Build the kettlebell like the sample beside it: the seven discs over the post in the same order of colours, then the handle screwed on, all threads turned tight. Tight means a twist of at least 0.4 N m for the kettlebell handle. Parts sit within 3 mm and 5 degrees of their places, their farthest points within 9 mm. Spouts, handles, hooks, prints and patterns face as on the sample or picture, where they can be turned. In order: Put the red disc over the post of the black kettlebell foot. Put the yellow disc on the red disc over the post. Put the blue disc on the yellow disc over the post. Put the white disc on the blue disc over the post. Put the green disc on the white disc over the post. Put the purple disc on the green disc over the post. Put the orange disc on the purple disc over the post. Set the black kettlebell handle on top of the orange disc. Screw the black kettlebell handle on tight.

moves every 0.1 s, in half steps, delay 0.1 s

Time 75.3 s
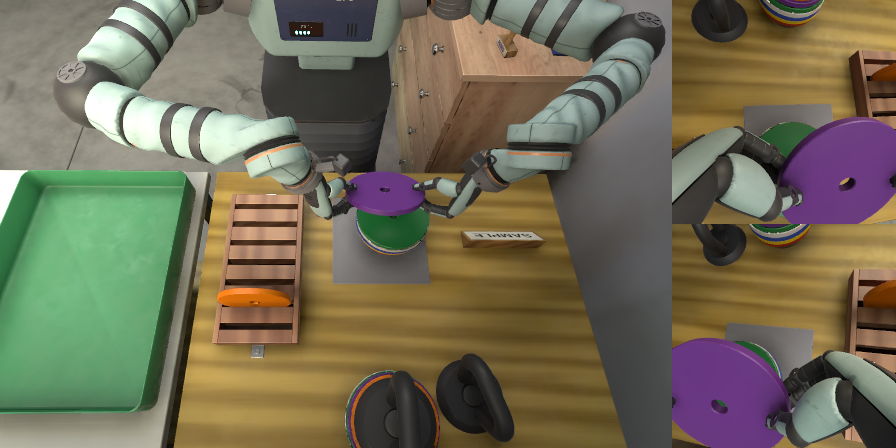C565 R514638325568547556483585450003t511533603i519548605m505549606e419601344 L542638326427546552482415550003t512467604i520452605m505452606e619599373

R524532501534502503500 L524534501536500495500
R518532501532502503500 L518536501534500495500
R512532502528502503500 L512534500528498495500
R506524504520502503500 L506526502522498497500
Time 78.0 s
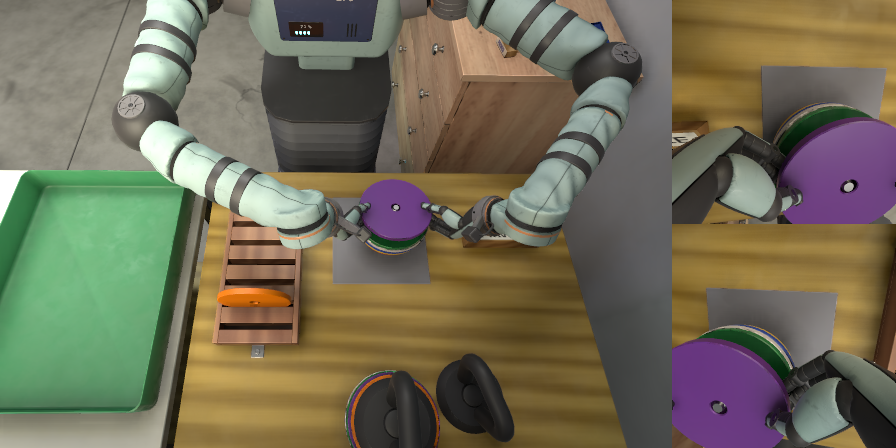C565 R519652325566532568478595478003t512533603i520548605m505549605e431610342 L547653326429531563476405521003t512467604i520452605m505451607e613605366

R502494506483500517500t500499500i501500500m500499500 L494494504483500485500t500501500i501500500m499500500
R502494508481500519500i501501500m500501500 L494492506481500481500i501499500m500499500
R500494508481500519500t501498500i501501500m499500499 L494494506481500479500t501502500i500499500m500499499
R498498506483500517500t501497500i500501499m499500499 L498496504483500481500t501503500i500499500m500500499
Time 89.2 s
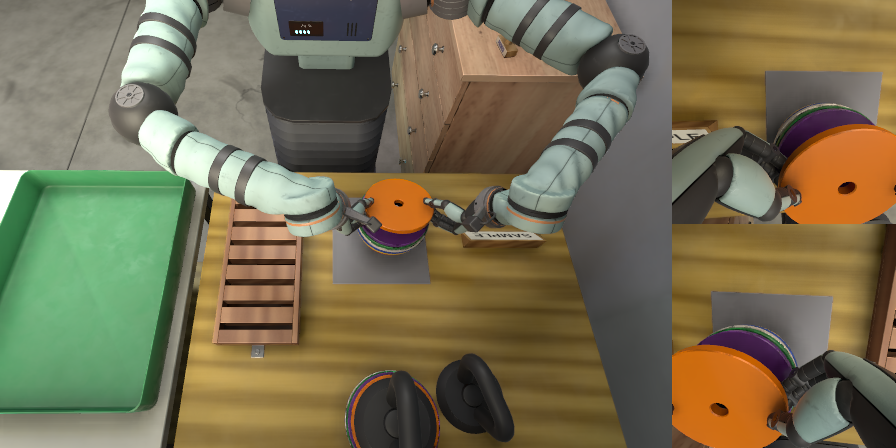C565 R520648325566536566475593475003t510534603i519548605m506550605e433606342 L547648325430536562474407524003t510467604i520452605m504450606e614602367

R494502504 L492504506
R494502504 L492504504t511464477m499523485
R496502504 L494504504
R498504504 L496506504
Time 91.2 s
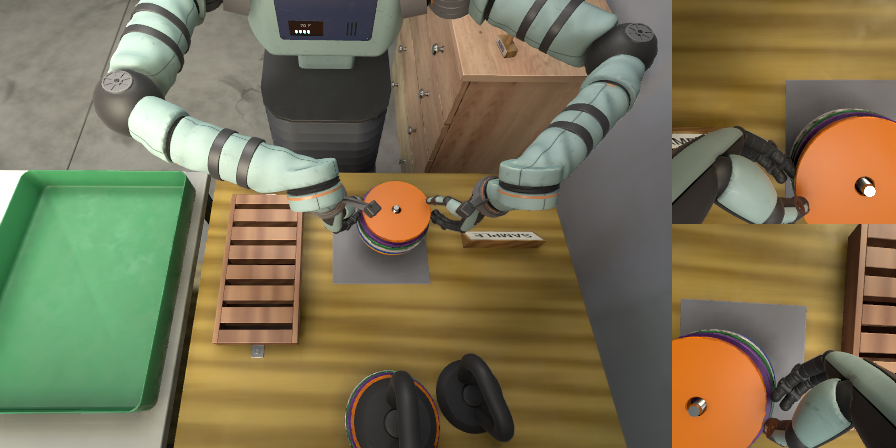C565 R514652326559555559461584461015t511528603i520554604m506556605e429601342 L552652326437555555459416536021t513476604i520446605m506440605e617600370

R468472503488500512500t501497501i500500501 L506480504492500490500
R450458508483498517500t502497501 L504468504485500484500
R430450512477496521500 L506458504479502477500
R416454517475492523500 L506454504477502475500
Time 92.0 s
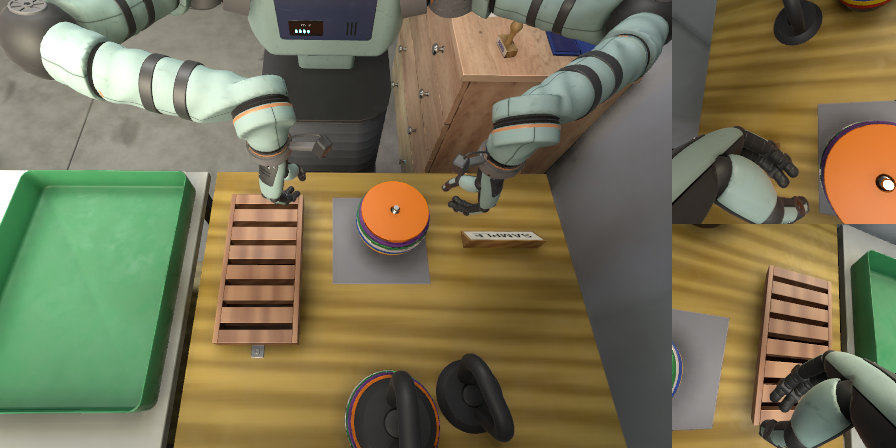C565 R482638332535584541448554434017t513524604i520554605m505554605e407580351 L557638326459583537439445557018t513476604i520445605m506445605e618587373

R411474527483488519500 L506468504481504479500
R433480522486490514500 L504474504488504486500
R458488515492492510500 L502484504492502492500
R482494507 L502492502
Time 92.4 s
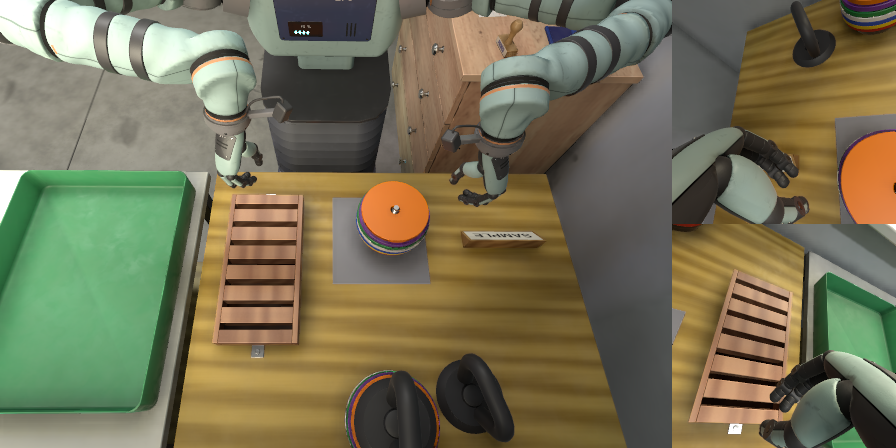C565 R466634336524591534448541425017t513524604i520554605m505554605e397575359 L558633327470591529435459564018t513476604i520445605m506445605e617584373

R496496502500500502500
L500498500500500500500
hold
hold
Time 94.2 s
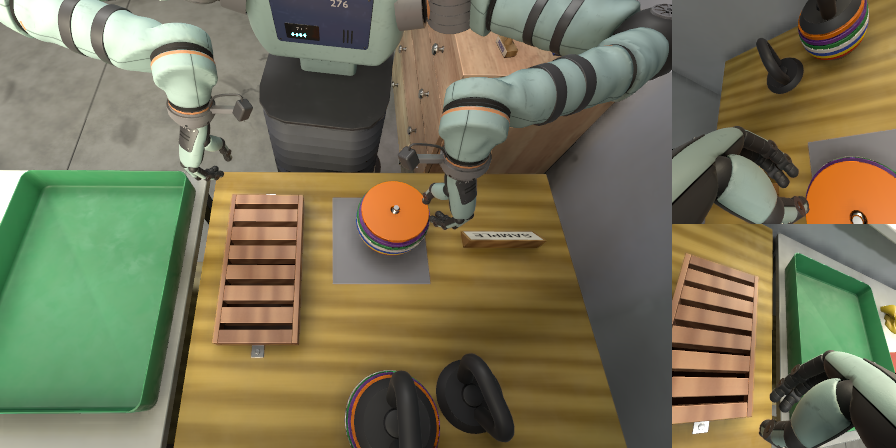C565 R450634338529591529435541436017t513524604i520554605m505554605e386575375 L539633312476591533448459575018t513476604i520445605m506445605e605584347

B512508433
B512507438
B511506447
B508504459
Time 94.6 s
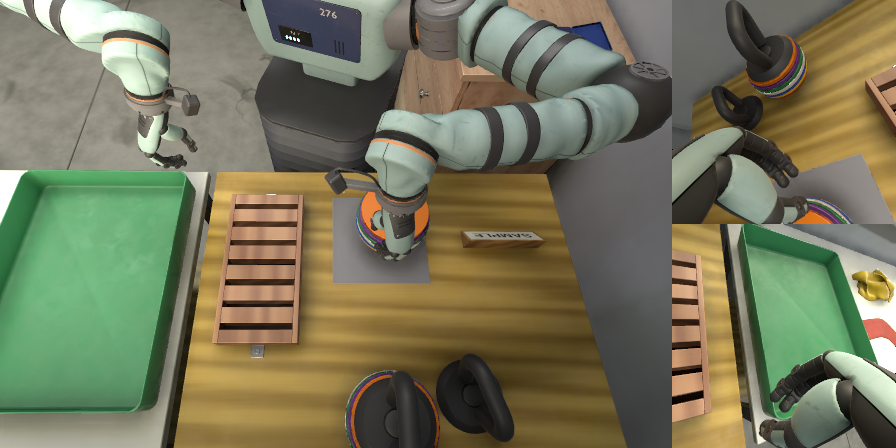C565 R434634344534591523424541450017t513524604i520554605m505554605e379575392 L517633302483591537463459584018t513476604i520445605m506445605e589584323

B505503474
B502501489
hold
hold
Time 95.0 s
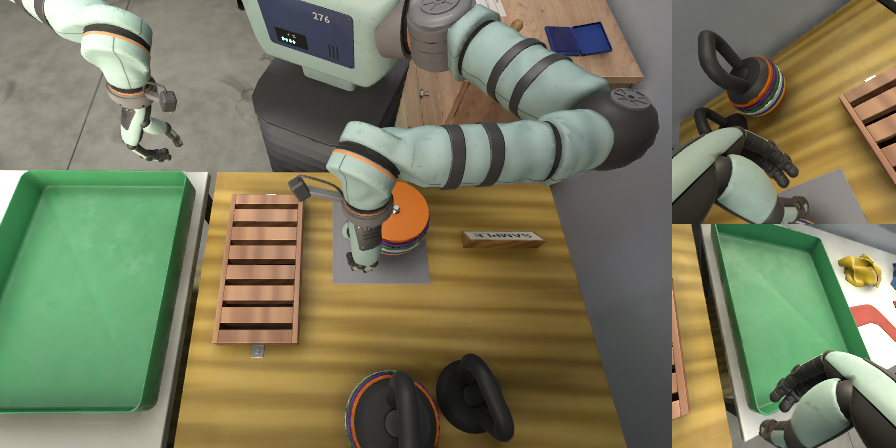C565 R430635346535591521422541453017t513524604i520554605m505554605e377575397 L511633300485591538467459585018t513476604i520445605m506445605e584584318

hold
hold
E502500
E517496
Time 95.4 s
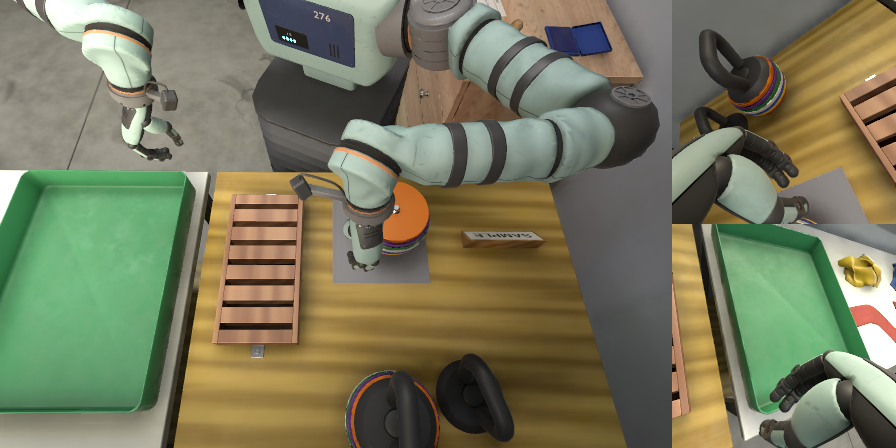C565 R430635346535591521422541453017t513524604i520554605m505554605e377575397 L511633300485591538467459585018t513476604i520445605m506445605e584584318

E545489
E578481
E608474
E628469
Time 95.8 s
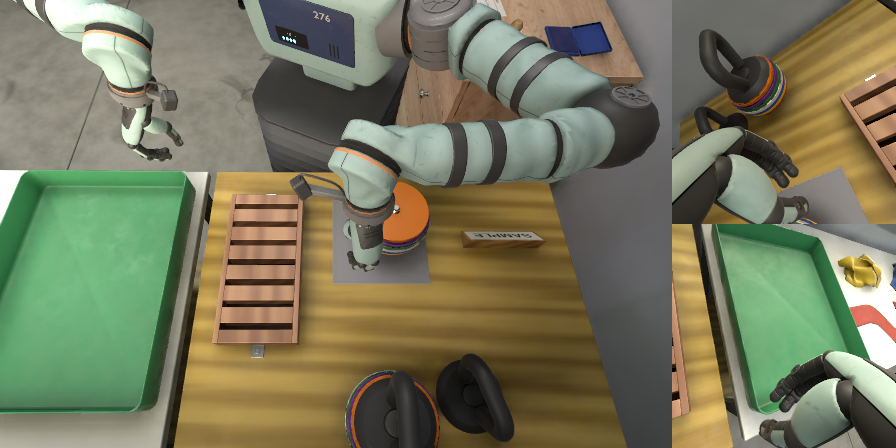C565 R430634346535591521422541453017t513524604i520554605m505554605e377575397 L511633300485591538467459585018t513476604i520445605m506445605e584584318

E634468
E626470
E605475
E572483
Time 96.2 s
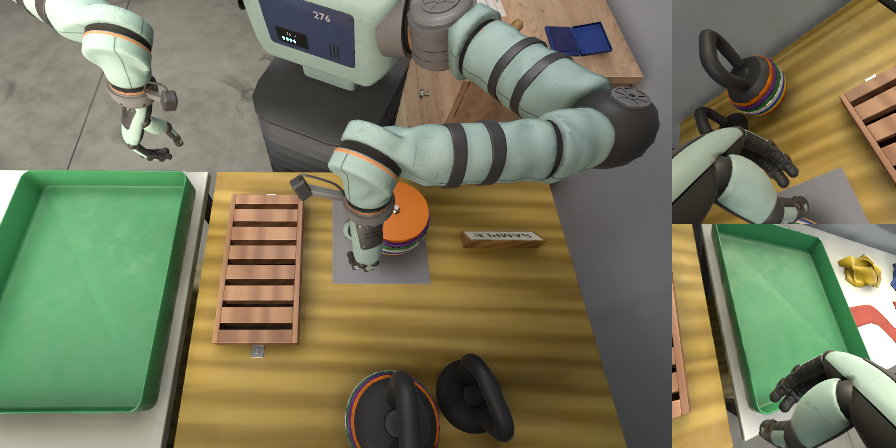C565 R430634346535591521422541453017t513524604i520554605m505554605e377575396 L511633300485591538467459585018t513476604i520445605m506445605e584584318

hold
hold
hold
hold
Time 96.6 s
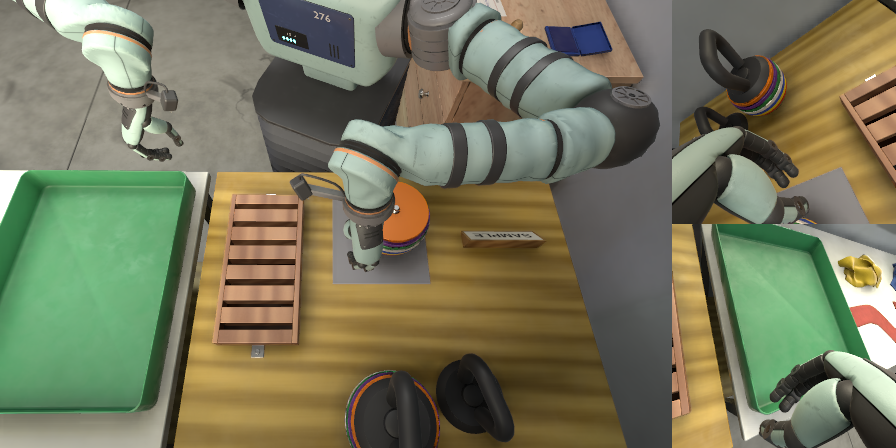C565 R430634346535591521422541453017t513524604i520554605m505554605e377575396 L511633300485591538467459585018t513476604i520445605m506445605e584584318

hold
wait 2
L508496498497506501500t500506500i500494500m500494500
L518496492497512501500t500512500i500488500m500488500
L531498485495520502500
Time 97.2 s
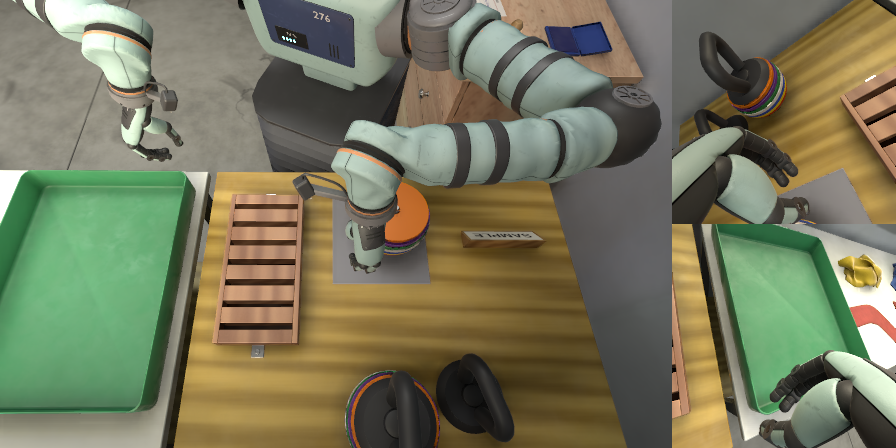C565 R430635346535591521422541453017t513524604i520554605m505554605e377575396 L513633299486592538471460587028t512481604i520440605m506440605e586584319

L544500479491528504500
L550498475491534504500
L554498473491536504500
L554498473491536504500
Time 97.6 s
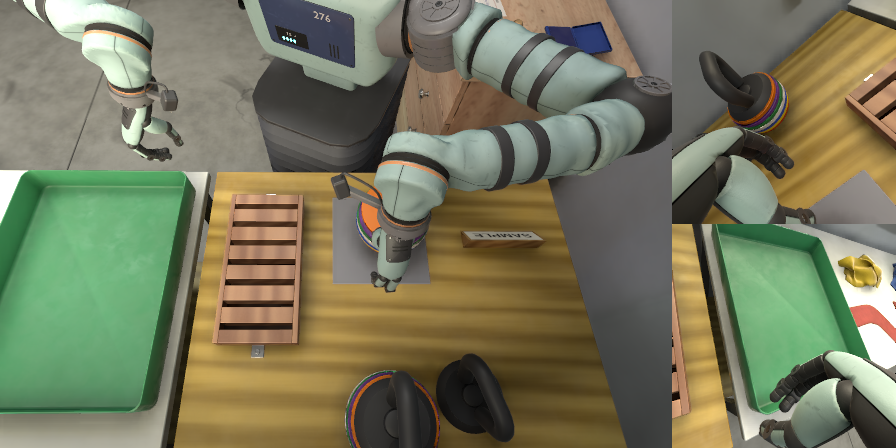C565 R431634346535591521422541453017t513524604i520554605m505554605e377575397 L524634293492594534495465594042t512488604i520434605m506433605e597586327

L554498473491536504500
L551500471490536506500
L549502470488536505500
L546502466489538503500
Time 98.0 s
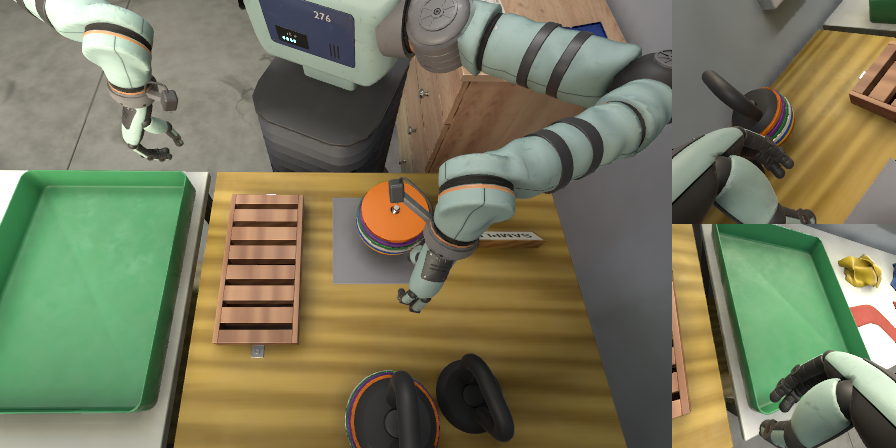C565 R431634346535591521422541453017t513524604i520554605m505554605e377575397 L535634286497596528522473594042t512488604i520433605m506433605e605584336

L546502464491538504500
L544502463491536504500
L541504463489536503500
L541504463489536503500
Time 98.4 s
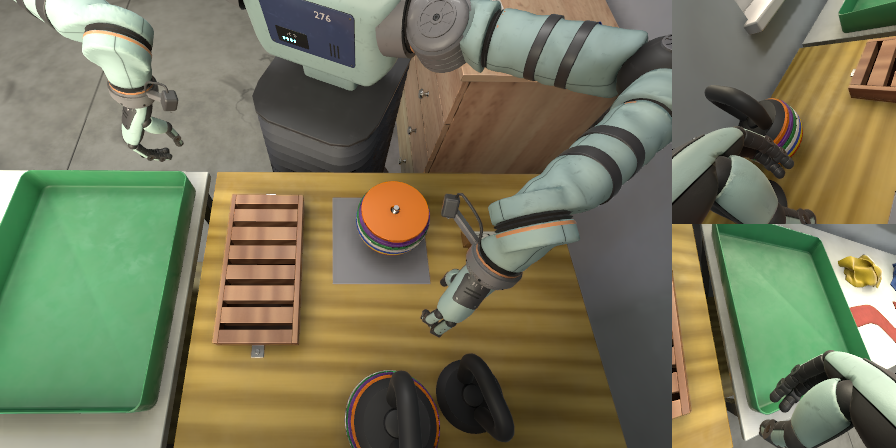C565 R431634346535591521422541453017t513524604i520554605m505554605e377575396 L545636276501598522548481585042t512488604i520433605m506433605e608583340

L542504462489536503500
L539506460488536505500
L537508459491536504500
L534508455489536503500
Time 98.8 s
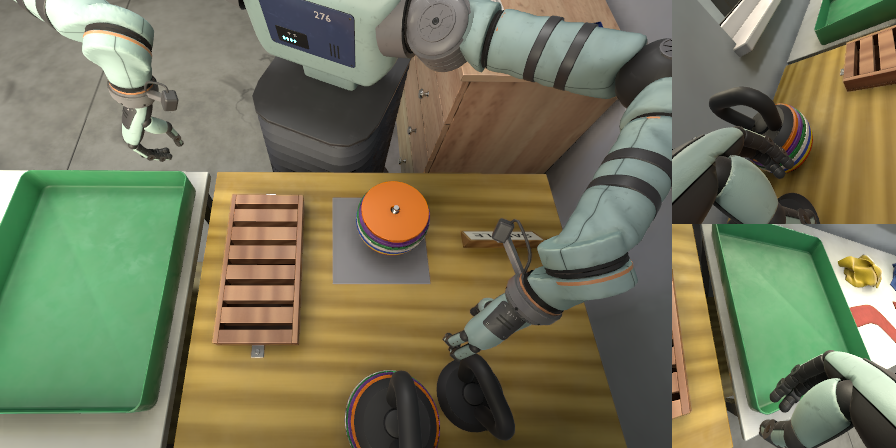C565 R431634346535591521422541453017t513524604i520554605m505554605e377575396 L555638267502599514570488570042t512488604i520433605m506433605e608585339

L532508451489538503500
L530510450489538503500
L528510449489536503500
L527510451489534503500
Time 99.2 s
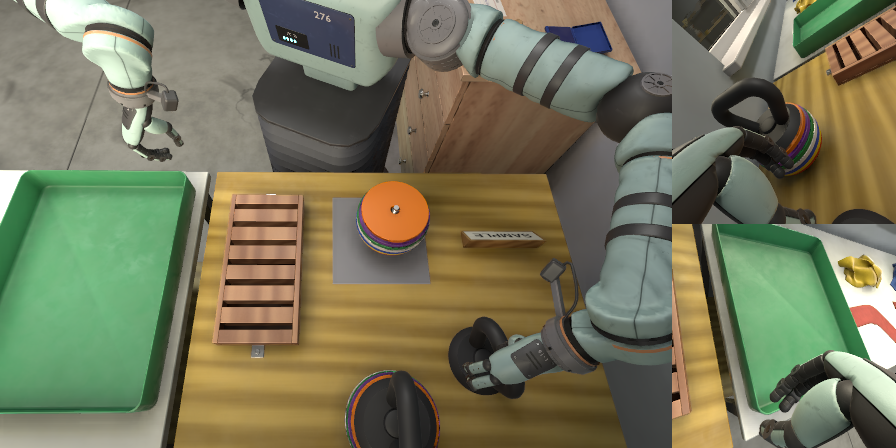C565 R431634346535591521422541453017t513524604i520554605m505554605e377575397 L562641254501600506588496548042t512488604i520433605m506433605e603594331

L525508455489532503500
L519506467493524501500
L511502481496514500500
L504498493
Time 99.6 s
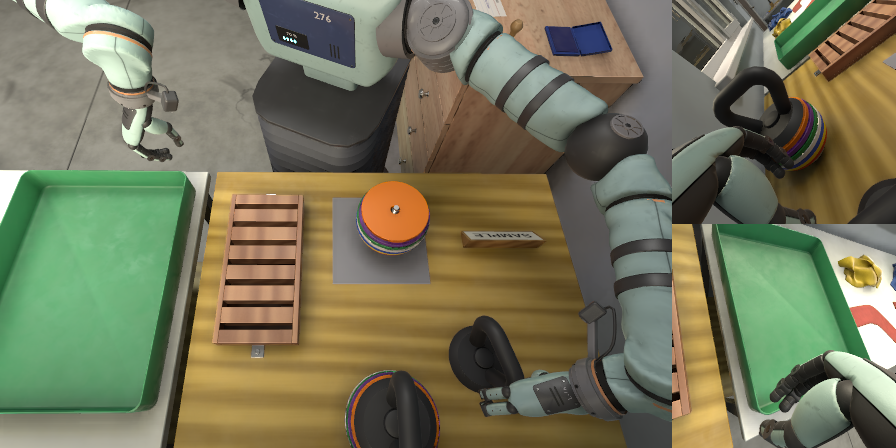C565 R431635346535591521422541453017t513524604i520554605m505554605e377575397 L566643246499600501595500531042t512488604i520433605m506433605e595601323

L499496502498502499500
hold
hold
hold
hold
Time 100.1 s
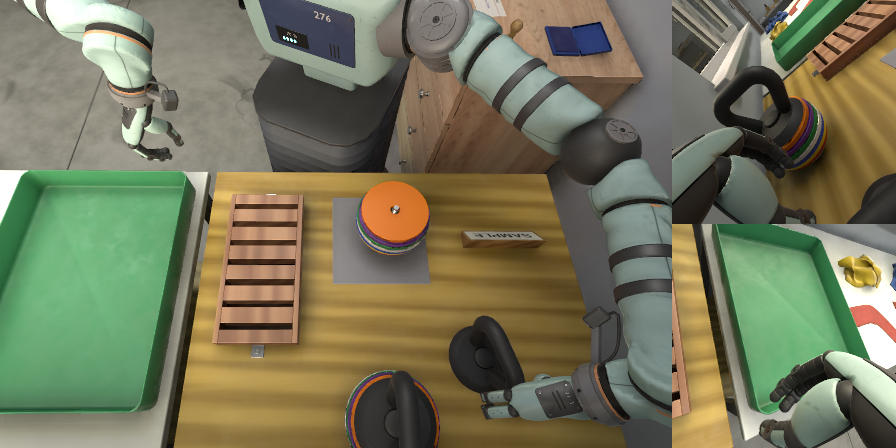C565 R431634346535591521422541453017t513524604i520554605m505554605e377575397 L566643246500600500595500530042t512488604i520433605m506433605e594601323

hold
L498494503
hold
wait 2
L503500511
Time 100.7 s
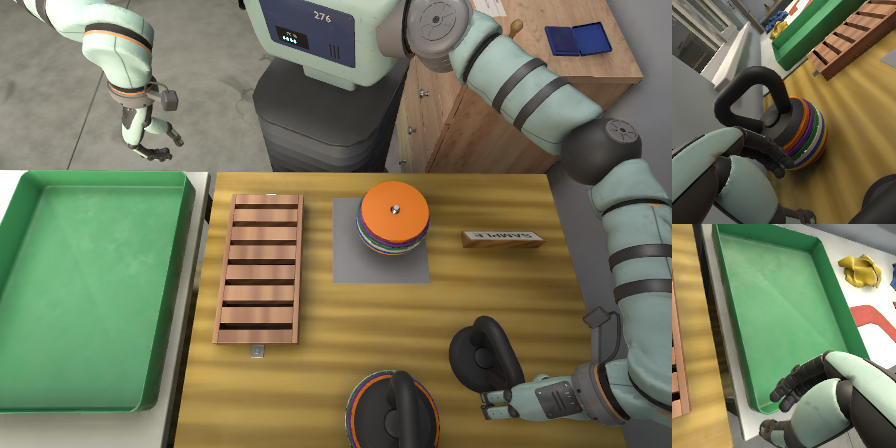C565 R431634346535591521422541453017t513524604i520554605m505554605e377575397 L566643246500600500595500530042t512488604i520433605m506433605e594601323

L510502524
L516504537500502500500
L522506547500504500500
L524508552
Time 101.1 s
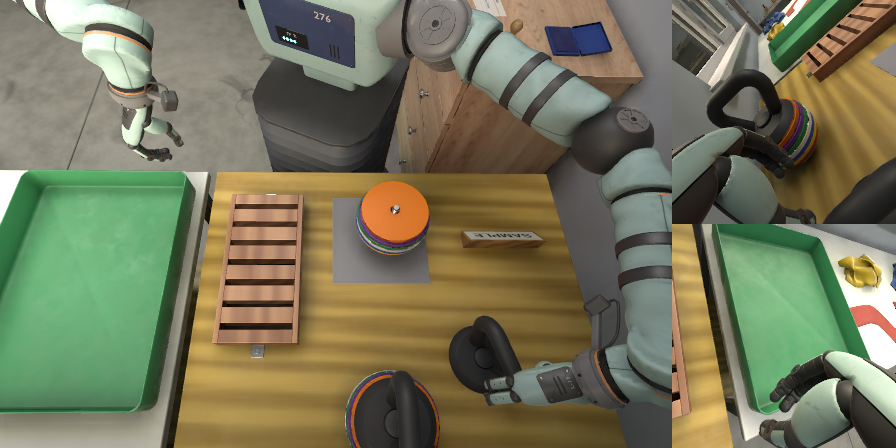C565 R431634346535591521422541453017t513524604i520554605m505554605e377575397 L569645252500600500596500529042t512488604i520433605m506433605e601599329

L521510548500502500500
L517518539
L511528529502502501500
L506538517
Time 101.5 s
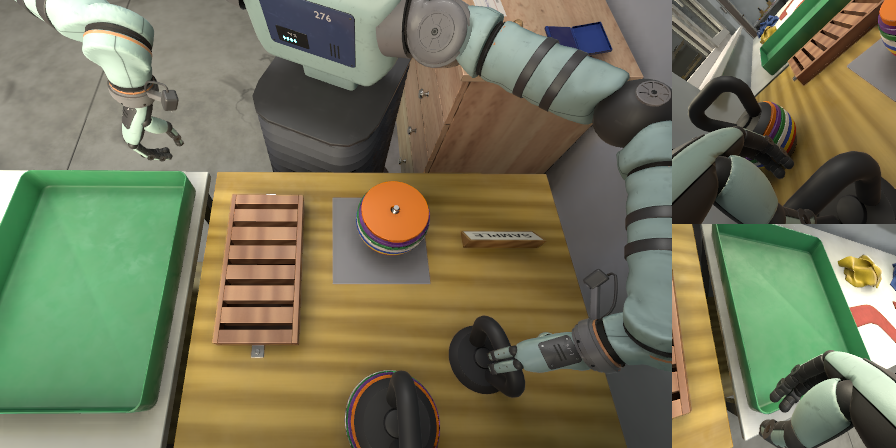C565 R431634346535591521422541453017t513524604i520554605m505554605e377575397 L573650261500600500596500528042t512488604i520433605m506433605e607596336

L503546506
L504544505
L504536505
L506526506e499528497
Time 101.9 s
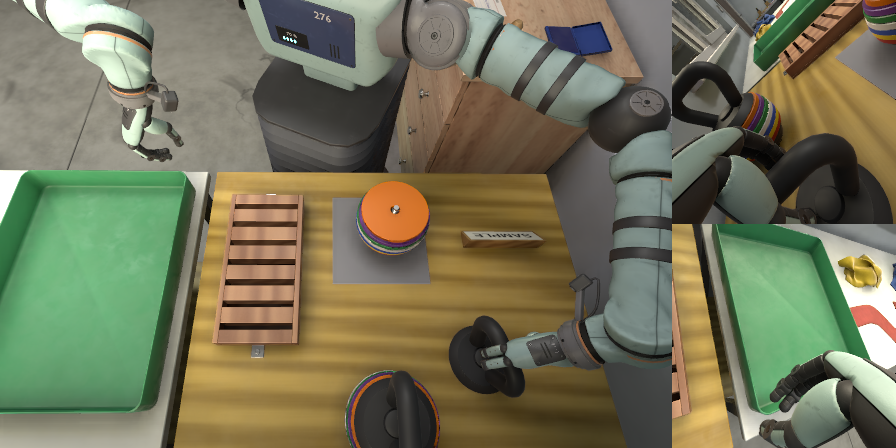C565 R431634346535591521422541453017t513524604i520554605m505554605e377575397 L574660261500600501596500527042t512488604i520433605m506433605e607600335

L504514505498500499500e500524500
L503506504
hold
hold
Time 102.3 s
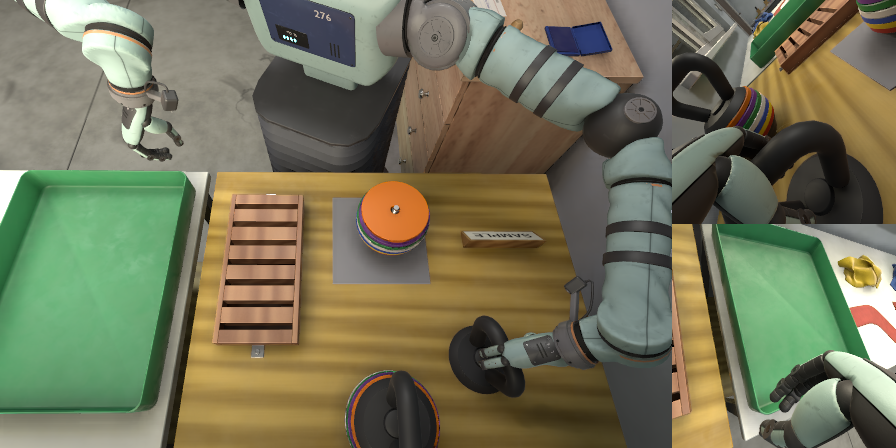C565 R431634346535591521422541453017t513524604i520554605m505554605e377575397 L575662262500600500596500527042t512488604i520433605m506433605e608603336

hold
Lt500496500i500503500m500503500
Lt500494500i500505500m500505500
Lm500505500
Lt500496500i500505500m500505500
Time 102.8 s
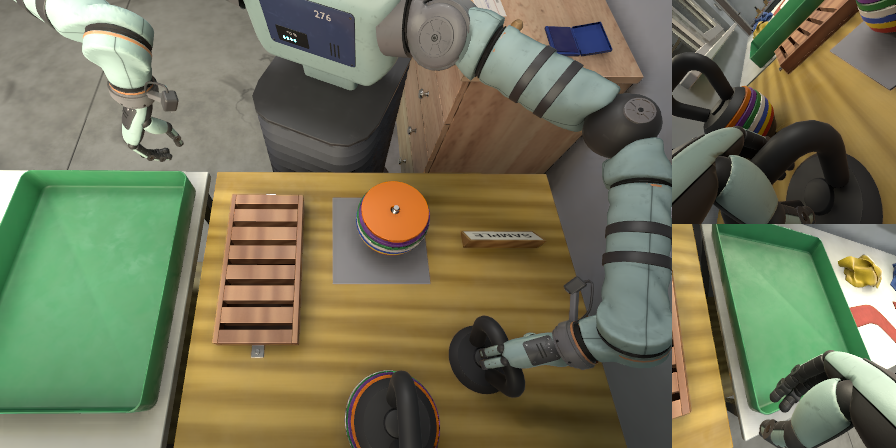C565 R431634346535591521422541453017t513524604i520554605m505554605e377575397 L575662262500600500596500527034t512484604i520437605m506437605e608603336

Lt500496500i500505500m500505500
Li500505500m500505500
Lt500497500i500505500m500505500
Lt500496500i500505500m500505500
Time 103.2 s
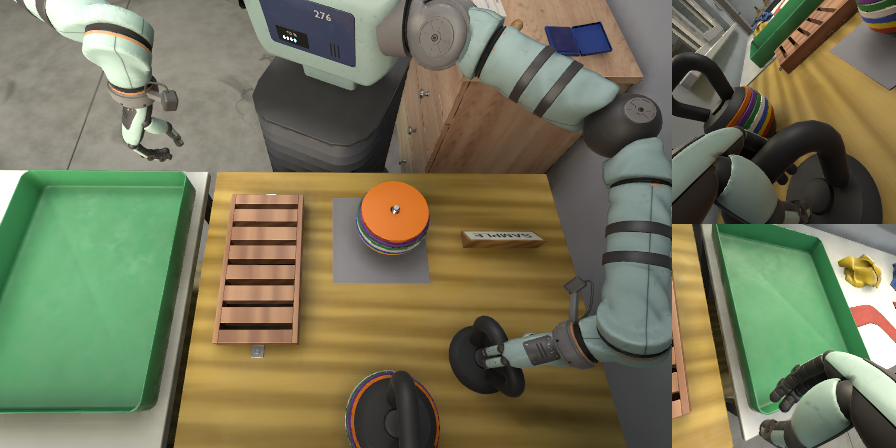C565 R431634346535591521422541453017t513524604i520554605m505554605e377575397 L575662262500600500596500527024t513480604i520443605m506443605e608603336

Li500505500m500505500
Lt500496500i500505500m500506500
Lt500496500i500501500m500506500
Lt500496500i500499500m500506500
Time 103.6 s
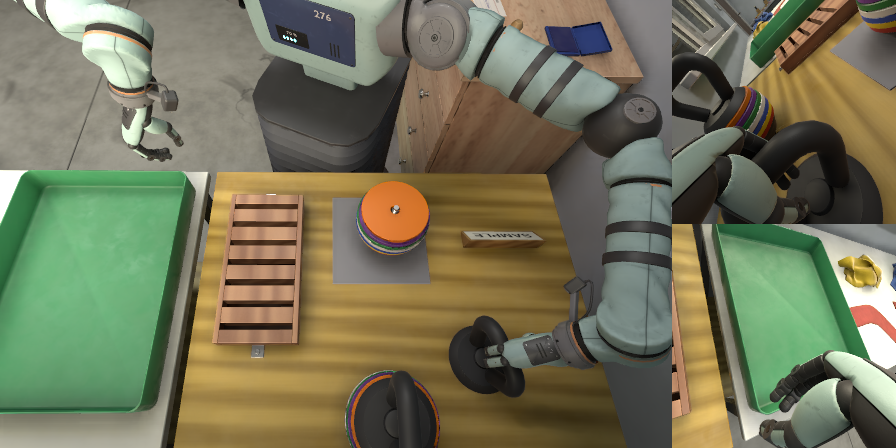C565 R431634346535591521422541453017t513524604i520554605m505554605e377575397 L575662262500600500596500527015t513476604i520447606m506450606e608603336

Lt500496500m500506500
Lt500496500m500506500
Lt500496500m500505500
Lt500496500
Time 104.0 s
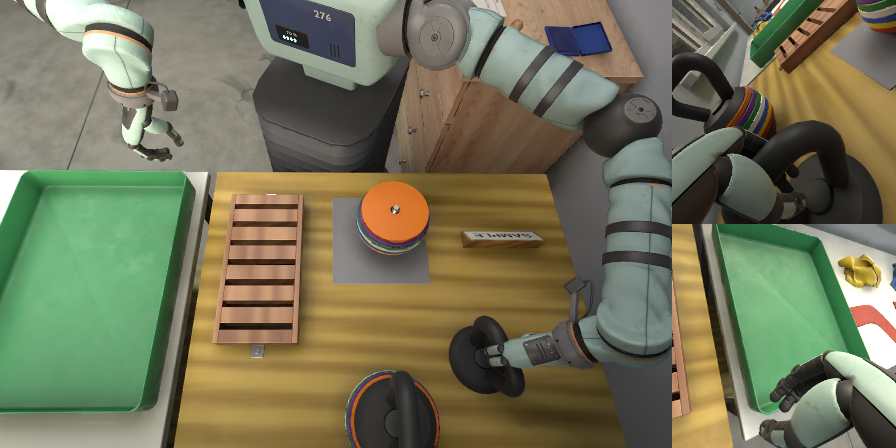C565 R431634346535591521422541453017t513524604i520554605m505554605e377575397 L575662262500600500596500527009t513472604i520446605m506456606e608603336

Lt500496500
Lt500496500
Lt500496500
Lt500496500
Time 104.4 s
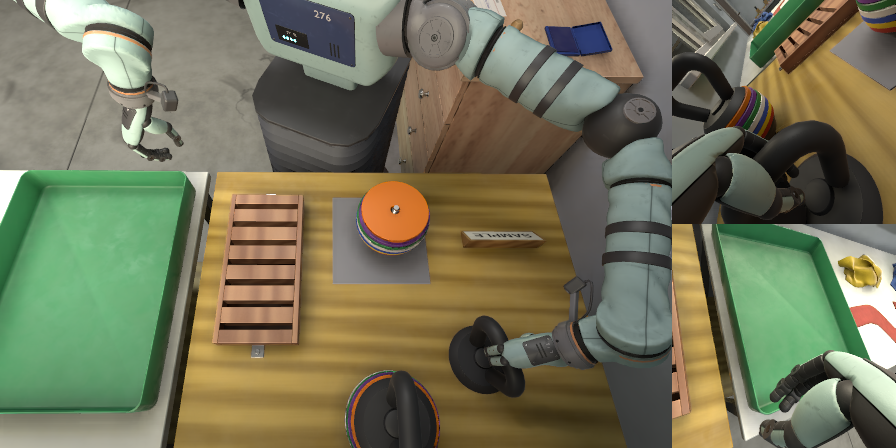C565 R431634346535591521422541453017t513524604i520554605m505554605e377575397 L575662262500600500596500527003t513467605i520446606m506458606e608603336

Lt500497498i499503499m499503498
Lt501485493i498509497m499509495
Lt504472484i497516494m498516490
Lt504470481i498516493m497517489
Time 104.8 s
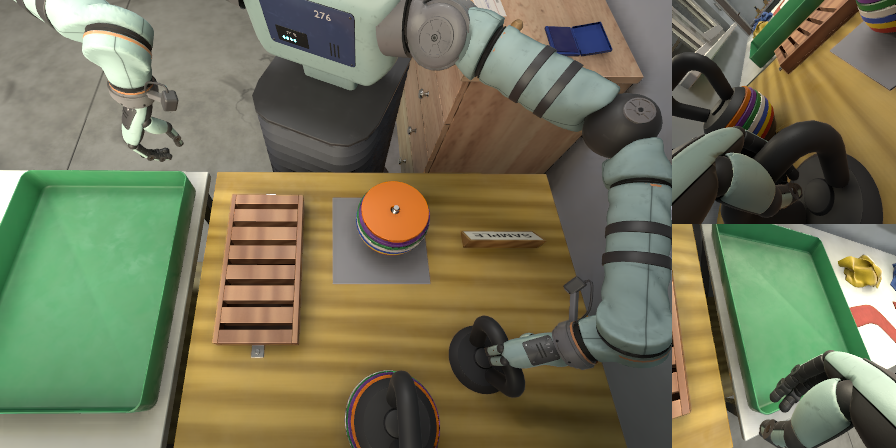C565 R431634346535591521422541453017t513524604i520554605m505554605e377575397 L575662262500600500596500527000t515459602i519452603m506461604e608603336

Lt501481489i499509497m498511493
Lt504475482i497516492m499509494
L498486503t504475482i496517492
L493476505499496502500
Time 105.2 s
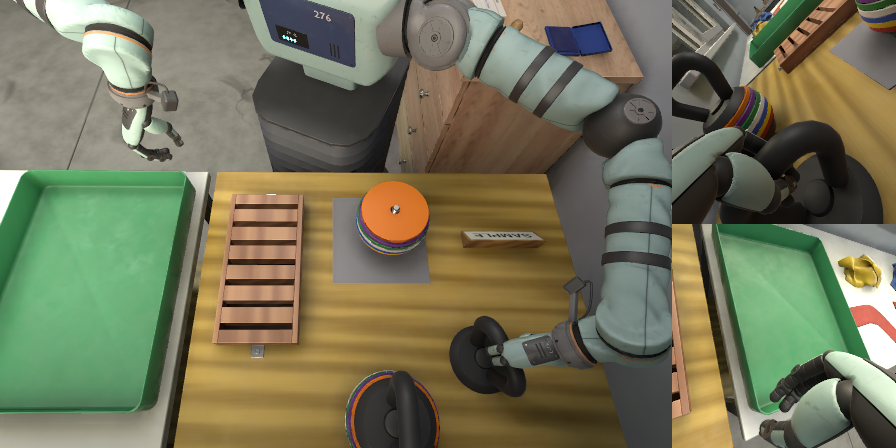C565 R431634346535591521422541453017t513524604i520554605m505554605e377575397 L575663262501600500596499527000t514456600i519452604m504466600e608603336

L487456507499492502500
L481434510500490500500
L470420517498486499500t505475481
L461410524497482501500m499508496
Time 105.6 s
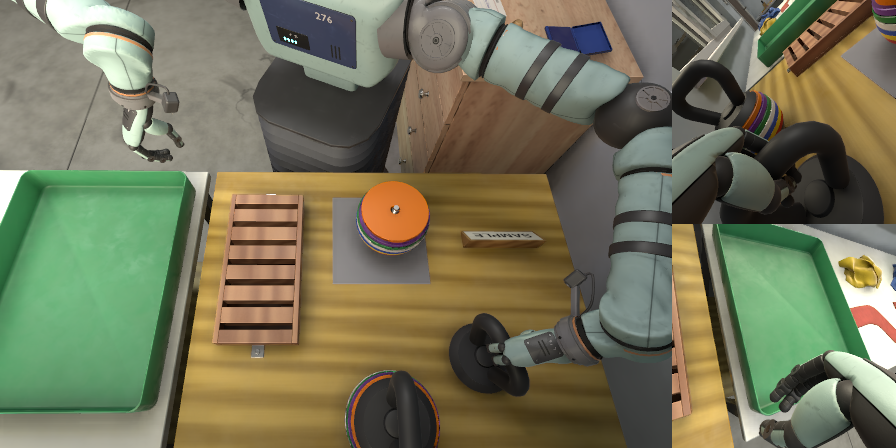C565 R431634346535591521422541453017t513524604i520554605m505554605e377575397 L571653263501600500594499535000t514456600i521454603m504466600e610595339

L455418532499478502500
L448432535501476503500
L444442540499474502500
L440446542499474502500i495516492
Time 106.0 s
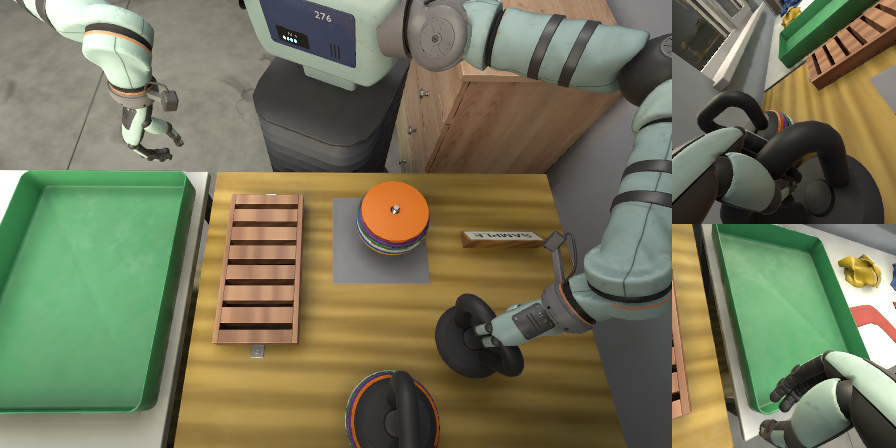C565 R431634346535591521422541453017t513524604i520554605m505554605e377575397 L560640270501600500586499551000t514455600i521454603m504466601e611582345

L436448540499474502500
L435450539499474502500
L431458533502474501500
L426466525502472501500i496517491m499507497
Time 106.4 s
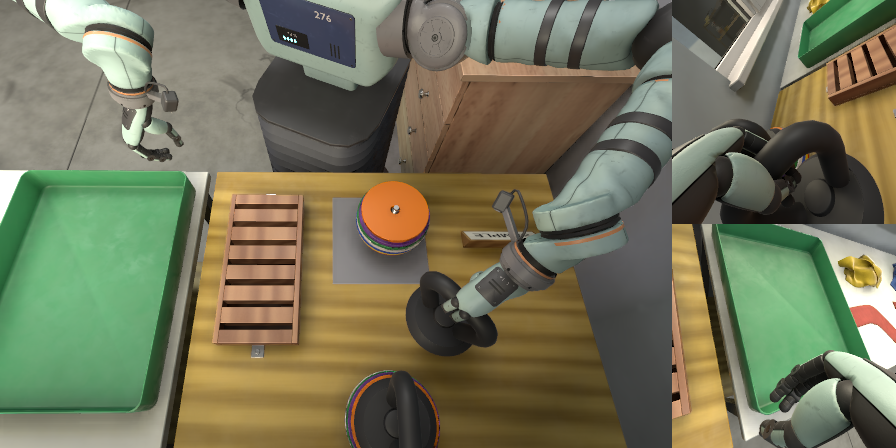C565 R431634346535591521422541453017t513524604i520554605m505554605e377575397 L546632277501600501574499567000t514456600i520454603m504466601e610577348

L422476516499470502500
L422482509499470502500
L425484506499474502500
L433484506499476502500
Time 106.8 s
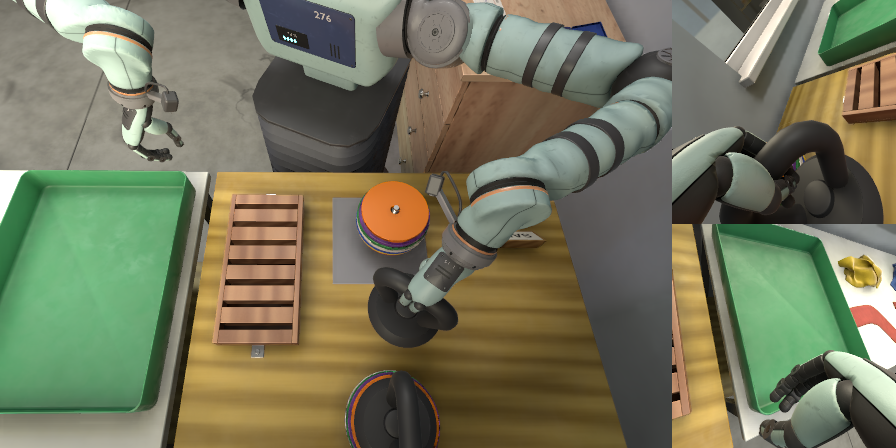C565 R431635346535591521422541453017t513524604i520554605m505554605e377575397 L531631279501600501560499580000t514456600i518453604m504467601e608587339

L445486508497480501500
L457486508497486501500i498518490m499505497
L471488507499490502500
L485488506499494502500
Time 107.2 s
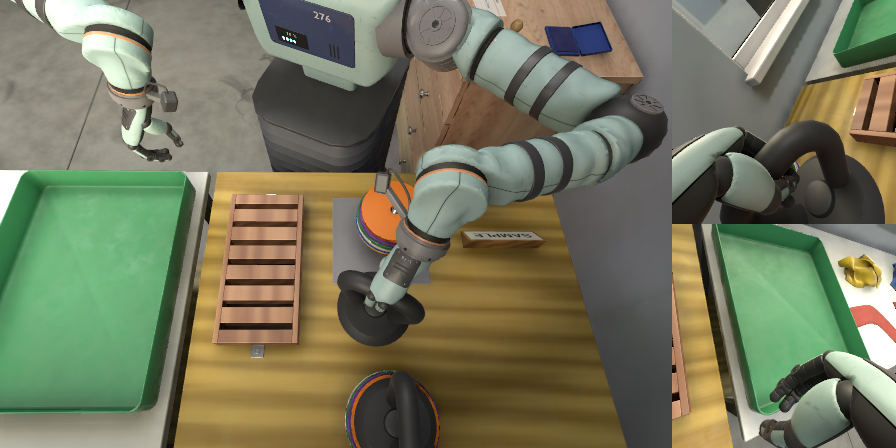C565 R431635346535591521422541453017t513524604i520554605m505554605e377575397 L519631279500600500548500588000t514456600i519453603m504467601e600596328

L493488505
hold
Lt505475482i497519489m499505498
hold
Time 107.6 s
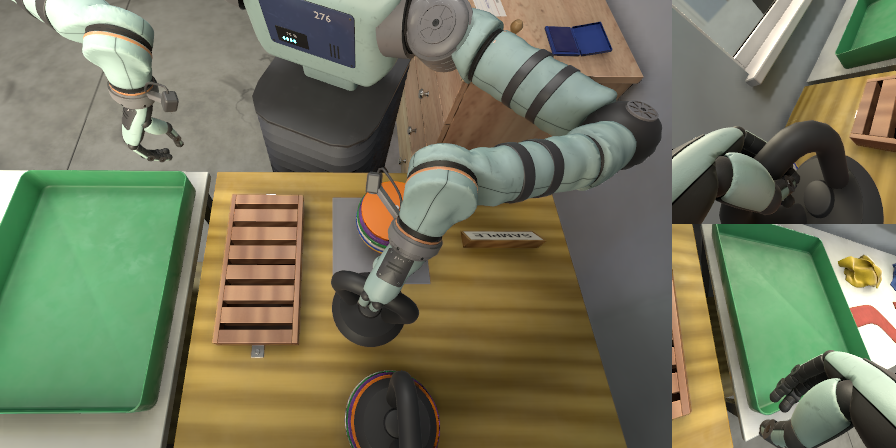C565 R431635346535591521422541453017t513524604i520554605m505554605e377575397 L519631279500600500547500588000t514456600i519453603m504466601e599597327

L500486504
hold
L502486505m499504499
hold
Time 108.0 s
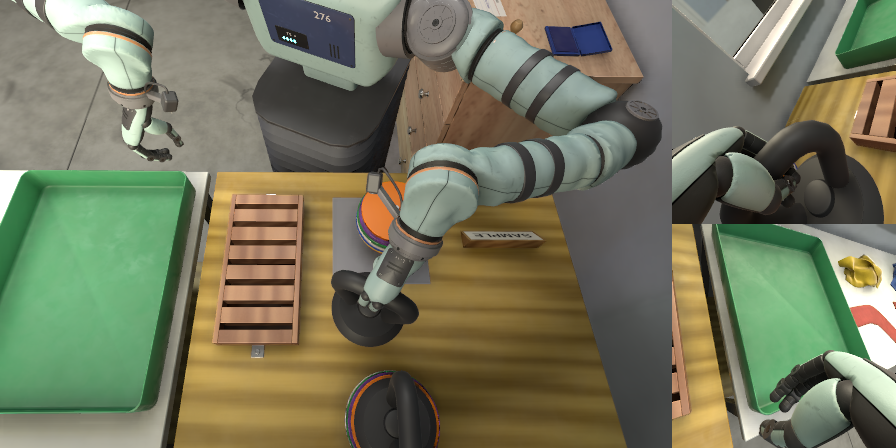C565 R431635346535591521422541453017t513524604i520554605m505554605e377575397 L519631279500600500547500588000t515456600i519454603m504466601e599597327

hold
hold
B497497503
B490490511
